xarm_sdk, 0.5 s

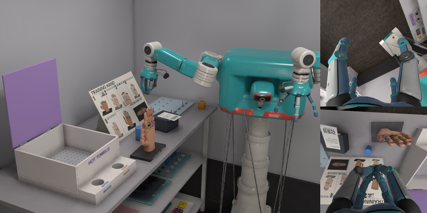R 258 -534 288, -2 -15 -99, 61 -79 11, 1, tips 0 -7 123, 8 0 123, 0 8 123, -7 0 123. L 488 148 348, 0 0 -100, 0 -100 0, 126, tips 0 73 123, 73 0 123, 0 -73 123, -73 0 123. Base. Camera 2011 64 921, -89 -27 -36, -29 96 0
right.set_servo_cartesian([257.6, -533.8, 287.7, 173.9, 6.4, 37.0])
right.set_gripper_position(8)
right.move_thumb(0.0, -6.6, 122.9)
right.move_index(8.0, 0.0, 123.1)
right.move_middle(0.0, 8.0, 122.8)
right.move_ring(-6.9, 0.0, 122.9)
left.set_servo_cartesian([488.4, 147.7, 348.3, -180.0, 0.1, 0.0])
left.set_gripper_position(850)
left.move_thumb(0.0, 72.7, 123.1)
left.move_index(72.8, 0.0, 123.1)
left.move_middle(0.0, -72.8, 123.1)
left.move_ring(-72.8, 0.0, 123.1)
base.move(0.0, 0.0, 0.0)

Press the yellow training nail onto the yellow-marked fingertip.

right.set_servo_cartesian([357.0, -495.2, 288.9, 173.1, 7.0, 37.3])
right.set_gripper_position(0)
right.move_thumb(0.0, -1.8, 120.2)
right.move_index(0.9, 0.0, 119.2)
right.move_middle(1.0, 0.0, 118.8)
right.move_ring(-0.2, 0.0, 119.2)
left.set_servo_cartesian([488.4, 147.8, 348.3, -180.0, 0.1, 0.0])
